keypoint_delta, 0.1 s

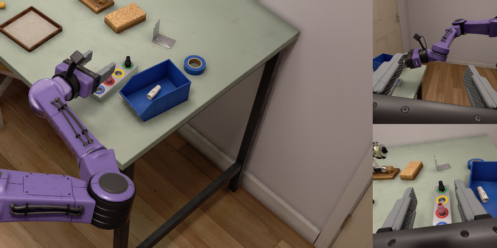R -91 1145 1094, 50 24 83, 86 0 -51, 60. L -416 985 1108, 81 7 -58, -58 14 -80, 94. Camera 1276, 9 78 62, 99 -11 0

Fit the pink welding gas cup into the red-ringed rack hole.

R499490499500500500500500499 L500500500
